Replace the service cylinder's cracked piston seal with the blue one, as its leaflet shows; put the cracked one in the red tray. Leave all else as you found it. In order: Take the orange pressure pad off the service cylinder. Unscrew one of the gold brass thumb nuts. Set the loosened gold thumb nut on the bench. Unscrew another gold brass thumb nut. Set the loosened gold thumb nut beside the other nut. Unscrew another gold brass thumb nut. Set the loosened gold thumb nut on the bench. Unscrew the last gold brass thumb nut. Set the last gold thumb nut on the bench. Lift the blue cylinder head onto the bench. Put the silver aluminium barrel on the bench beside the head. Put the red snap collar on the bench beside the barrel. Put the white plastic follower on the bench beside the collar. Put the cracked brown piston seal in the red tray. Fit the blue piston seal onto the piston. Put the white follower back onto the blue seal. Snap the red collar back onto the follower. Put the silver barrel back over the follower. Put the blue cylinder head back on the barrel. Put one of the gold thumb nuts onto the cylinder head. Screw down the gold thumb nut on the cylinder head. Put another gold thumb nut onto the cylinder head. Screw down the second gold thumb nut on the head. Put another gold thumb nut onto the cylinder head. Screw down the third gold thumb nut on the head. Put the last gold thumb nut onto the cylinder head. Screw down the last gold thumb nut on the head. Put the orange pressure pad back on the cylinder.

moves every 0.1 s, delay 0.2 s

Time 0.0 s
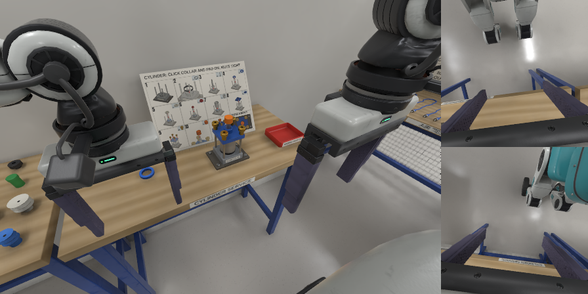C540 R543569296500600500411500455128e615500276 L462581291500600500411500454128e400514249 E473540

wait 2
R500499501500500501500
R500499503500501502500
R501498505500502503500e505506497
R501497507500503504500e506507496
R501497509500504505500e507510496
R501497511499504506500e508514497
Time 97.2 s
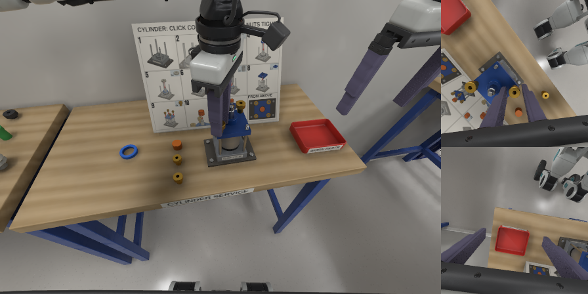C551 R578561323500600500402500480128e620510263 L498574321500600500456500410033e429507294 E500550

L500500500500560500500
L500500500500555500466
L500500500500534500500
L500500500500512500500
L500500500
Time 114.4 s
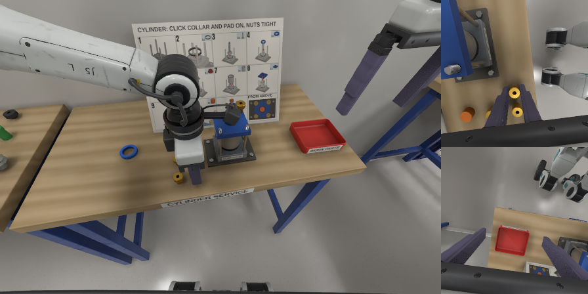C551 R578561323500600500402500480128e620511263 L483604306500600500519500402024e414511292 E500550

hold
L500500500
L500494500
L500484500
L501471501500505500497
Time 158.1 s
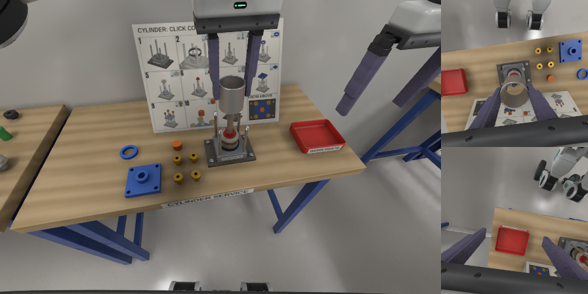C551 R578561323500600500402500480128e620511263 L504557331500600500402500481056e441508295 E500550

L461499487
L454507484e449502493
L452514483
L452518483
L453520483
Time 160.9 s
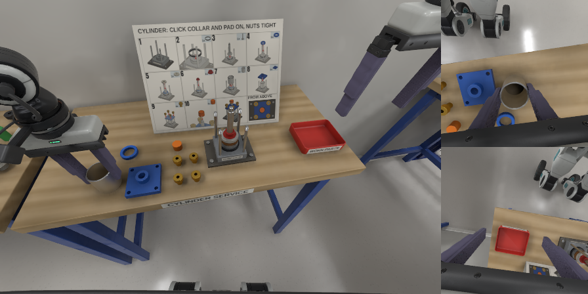C551 R578562323500600500402500480128e620511263 L426600303500600500402500481056e368533255 E500550

hold
R499500500500500500460 L500498500
R495502500502499500460 L500492500
R491505500503497501460 L500484500
R487507500504496501500 L500474500
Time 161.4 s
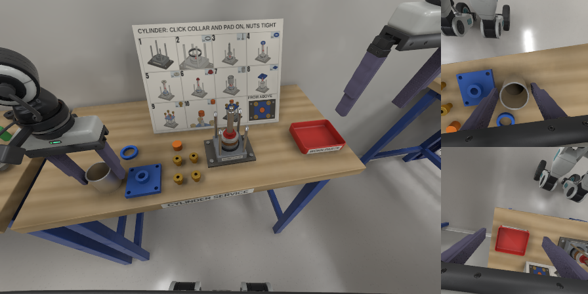C551 R578562323500600500402500480128e620511263 L426600303500600500402500481074e368533255 E500550

R485508500505496501460 L501467500500500500463
R483508500505495501460 L508469503500502500500
R483508501506494502469 L518473506500503500500e512484518
R483509501506494503500 L530475511499504500500e520481529
R483508500506494503500 L540475514500505500500
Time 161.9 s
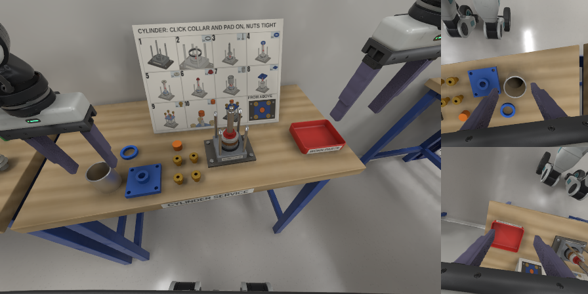C551 R571565323498600507404500473082e621512263 L428587304500600500402500482074e370529257 E500550

R482508501507493503500 L546478516500506500500
R482508501508493503500 L547480516500506500500
R483508501508493504500 L548481517500507500500
R482508501507493504500 L549482517500507499500
R482508500507492504500 L549484517501507499500e542486526
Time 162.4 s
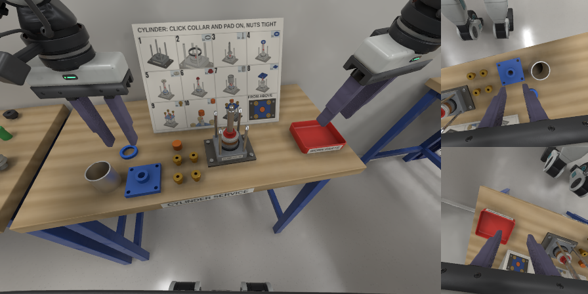C551 R561569323492598520408500461057e623515261 L449573311499600499400499492037e385519275 E500550

R481507500508492504500 L548486517501508499500e544487523
R481507500508492505500 L549487517501508500500e546488520
R481508501508492506500 L550488518501507500500
R482507501508492506500 L550490518501507499500
R482507500507491505500 L548492517500507499500
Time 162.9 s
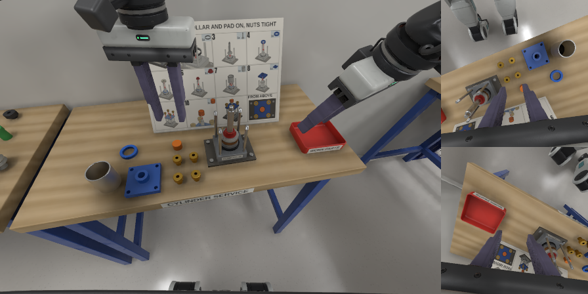C551 R551573324481593532414500448057e625518260 L475565321499600499400499506037e409512290 E500550

R481507500507491505500e504505495 L543496516501506499500
R481508499507492506500 L538500514501505499500
R481506499507492506500 L528505511501504500500
R481507499506492506500 L518512508501503500500
R481507500506493506500 L508522504501502499500
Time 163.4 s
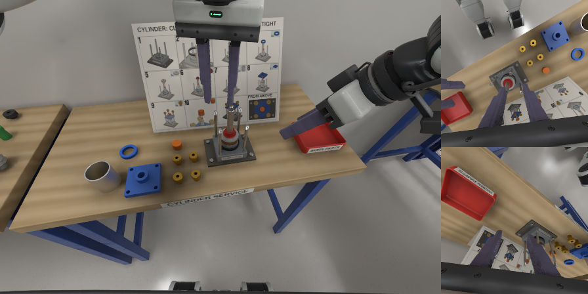C551 R541577324466585540424500435057e627522257 L500561329500600499402500518037e435510295 E500550

R481507499506493506500 L502530501
R481507499505493506500 L500535501
R482507499505494506500 L500537500
R482507499505494506500 L500534500
R482507498504494505500 L499528500
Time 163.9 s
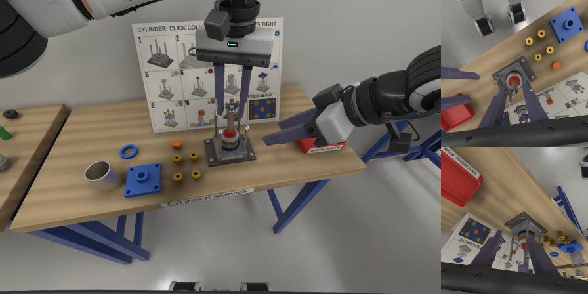C551 R530581323452576543433500425057e628527257 L505574331500600500402500521037e439516298 E500550

R482507498503495504500 L499519500
R483507499503495504500 L500512500500500500463
R487506499503496504500
R492504499502497503500 L500501500
R495501499501498502500 L500500500
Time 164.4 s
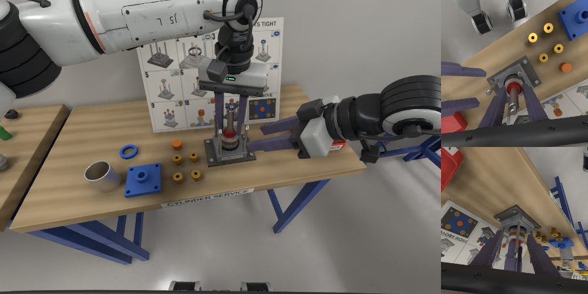C551 R520585323441568543442500419057e627531260 L505587331500600500402500521037e437523299 E500550

hold
hold
hold
hold
R496502503e496497506
R490505507e491497514
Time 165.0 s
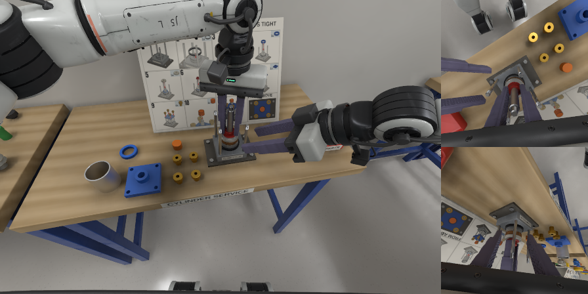C551 R518586322437566542444500417057e627532260 L505587331500600500402500521024e437523299 E500550

R482508512
R477511515
R477511516
R480509514
R486506510
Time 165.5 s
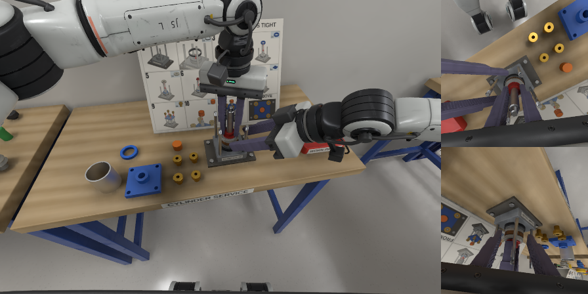C551 R510590328437566542444500417057e621533269 L505588331500600500402500521024e437523299 E500550

R492503506
R497501502
hold
R500500500
R500500500500500500460
R500500500500500500460
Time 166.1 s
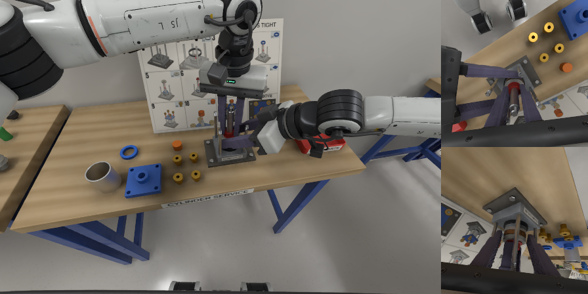C551 R504593332437566542444500417057e615535276 L505588331500600500402500521024e437523299 E500550

R500500500500500500460
hold
hold
R500500500500500500490
R500500500500500500490
R500500500500500500490
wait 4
R500501501 L500498500
R500502501 L500496500
R500503500 L500493500
R500504500 L500490500
R500506500 L500490500
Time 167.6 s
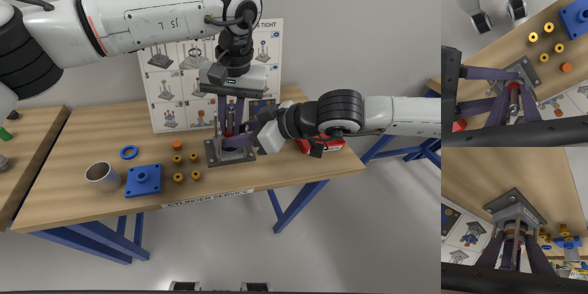C551 R504593332437566542444500417049e615535276 L505588331500600500402500521024e437523299 E500550

L500494500
R500507500 L500497500
hold
hold
hold
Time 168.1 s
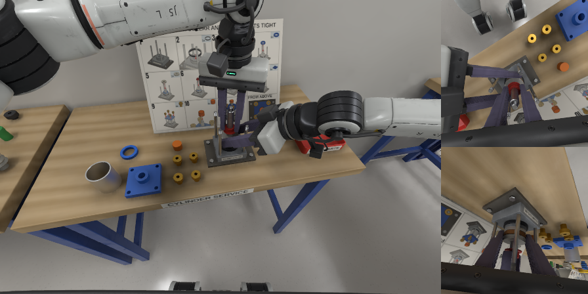C551 R504593332437565542444500417049e615535276 L505584331500600500402500521024e437521299 E500550

hold
hold
hold
hold
R500507500499501499510
R500507500499501499509
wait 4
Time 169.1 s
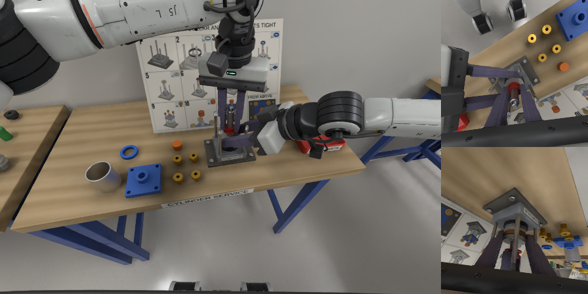C551 R504594332438566542444500417057e615535276 L505584331500600500402500521024e437521299 E500550

R501499500 L500498500
R505497497 L500492501
R511495492 L500484500
R520491486 L500472500
R527488481 L500463500
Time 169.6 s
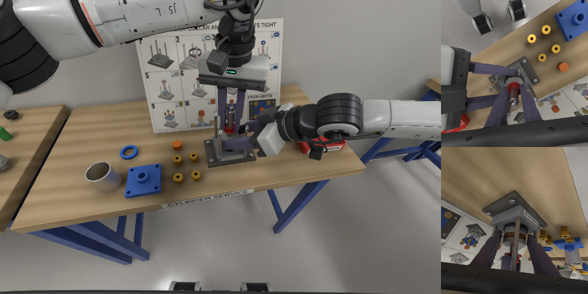C551 R505594331438566542444500417058e616535275 L505582331500600500402500521024e438521298 E500550

R527488482 L500462500
R523490485500500500505 L499467500
R519491491499501499500 L491475499500499500500
R517493496498502498500 L481481497500498500500e484488495
R515493499497503496500e504491492 L466487494500497500500e467491494
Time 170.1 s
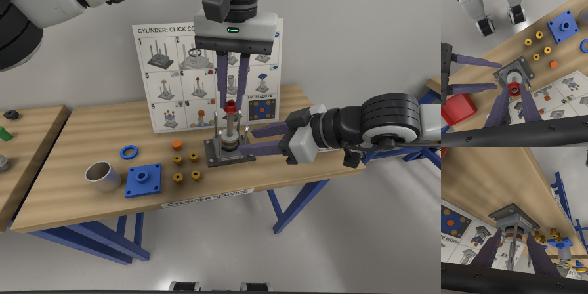C551 R518588323438566543443500418058e626533261 L505565331500600500402500521024e440512296 E500550

R515493501497504496500 L455492492499496500500
R515493503497505495500 L448497491499496500500
R516494503496506495500 L447501491499495501500
R516494503495506495500 L446505491499495501500
R516494504495506495500 L446507490499494501500
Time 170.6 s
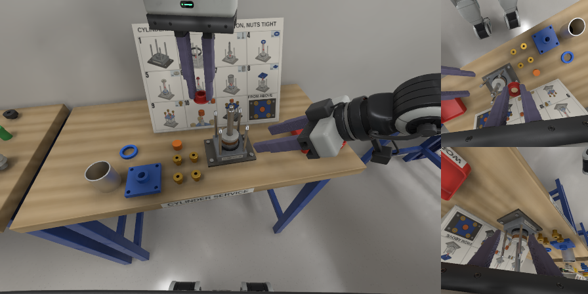C551 R527584322445571544438500422063e629529256 L486558328501600500401501515024e421509293 E500550

R516494504495507494500 L447510490499494500500e455508480
R517494503495507494500 L448512491499494500500
R516494503494507494500 L449515491500494501500
R516494504494508494500 L450518491500494501500
R516493504494508494500 L451521492499494501500
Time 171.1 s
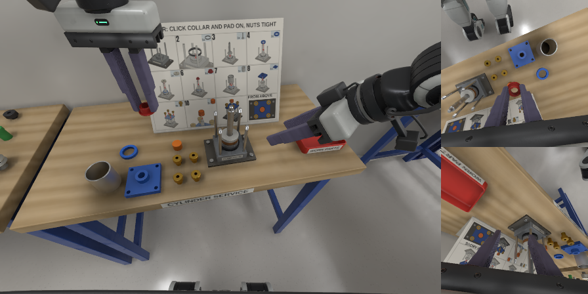C551 R535581324458580543429500430063e628526256 L457562323501600500400501504024e395514283 E500550

R517494503493508494500 L452524492499494500500
R517494503492509494500 L455528492500494500500
R516494503492509494500 L458532492500494501500e475515470
R516493503493508495500 L462537494500495501500
R516494503493508495500e493488506 L468541495500495500500
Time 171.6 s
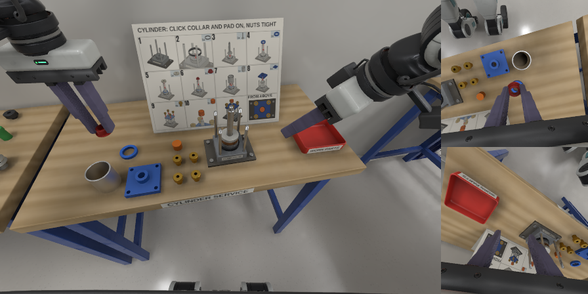C551 R544578326471588538420500440063e625521260 L433573318501600500400501494024e377524268 E500550

R516493503492508495500 L476543496500495500500
R516493503492508495500 L484541497500496501500
R516494503492508496500 L491535498500497501500
R516494503492508496500 L496527499501497500500
R515493503492508496500 L499519500
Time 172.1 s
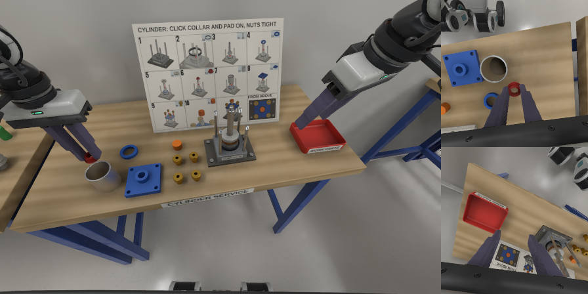C551 R553573327486595527411500455063e622515263 L415597315500600499401500484024e369532256 E500550

R515492503493508497500 L500512500
R515493503493507497500 L500505500
R515493503493506497500 L500501500
R515493503494506498500
R515493503494506498500
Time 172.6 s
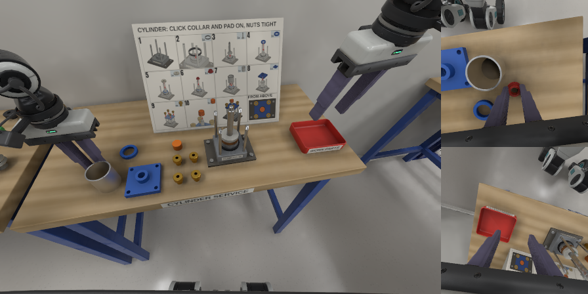C551 R562569329495599514405500468063e618512267 L414606315500600500402500481024e368535255 E500550

R514493504495505498500
R513493504495505499500
R511494502496504499500
R508496501497503499500
R503498501498502499500
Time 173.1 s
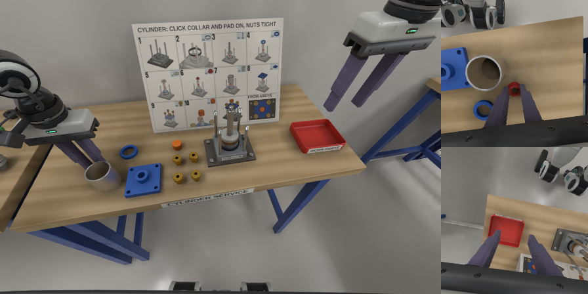C551 R569565331499600503402500478063e615511270 L414606315500600500402500481024e368535255 E500550

hold
hold
hold
L500501500500500500512
hold
hold
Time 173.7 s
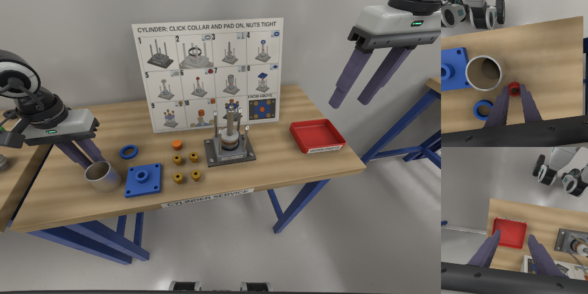C551 R571564331500600500402500481063e614510271 L414606315500600500402500481024e368535255 E500550

hold
hold
hold
L500498500
L500494501
L504486501
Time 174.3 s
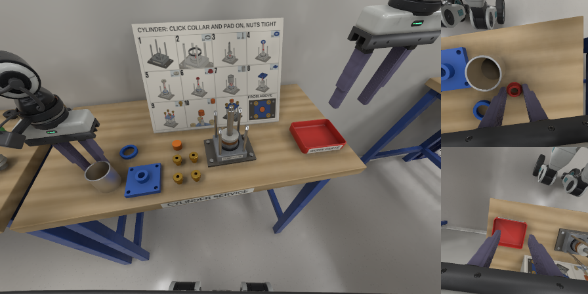C551 R571564331500600500402500481063e614510270 L414606315500600500402500481036e368535255 E500550

L512478502
L521472504499500500526e509487516
Re500497498 L531467506
L537466507
L540468507
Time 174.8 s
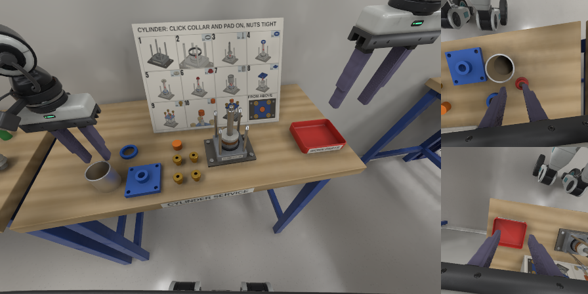C551 R571564331500600500402500481063e614510270 L420595316500600500402500481037e370531259 E500550

R500500500 L542469507
L543470507
L543472507
L544474508
L545475508
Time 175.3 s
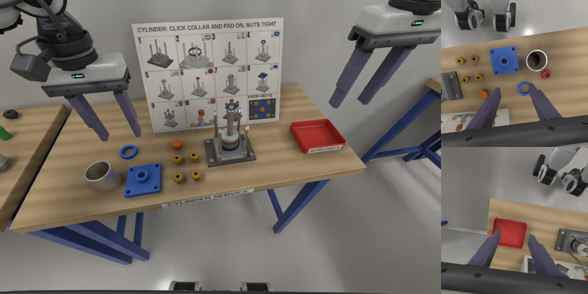C551 R571564331500600500402500481063e614509270 L443578320500600499402500481062e382523274 E500550

L546476508e538481522
L547478508e539481519
L548480508
L548484509
L549487509
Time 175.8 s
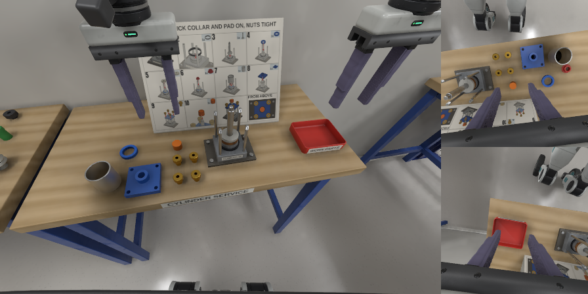C551 R571564331500600500402500481063e614509270 L468565325500600499402499481062e402514287 E500550

L550493509
L550500509
L545511508
L537522506
L526532505
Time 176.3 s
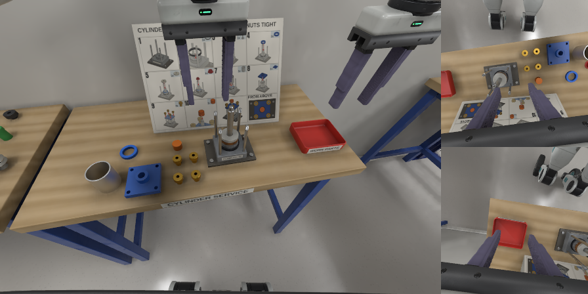C551 R571564331500600500402500481063e614509270 L492560329500600499402499481062e428510295 E500550

L515539504
L507540502
L503537500
L500531500e495511502
L500526500
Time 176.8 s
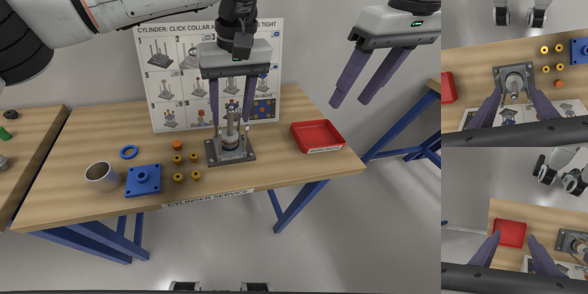C551 R571564331500600500402500481063e614509270 L505578331500600499402499481062e438518298 E500550

L500519500
L500513500
L499507500
hold
hold
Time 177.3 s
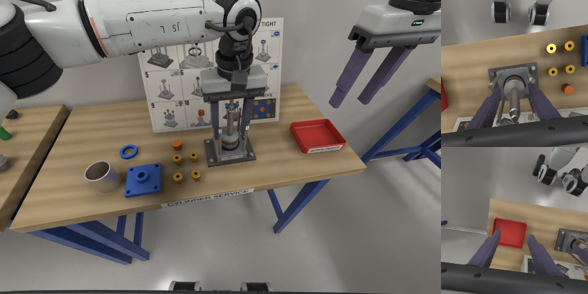C551 R571564331500600500402500481063e614509270 L505591331500600499402500481062e437523299 E500550

L501499500500501500460
L501500500500501500460
L500500500500500500460
hold
L500500500500500500460
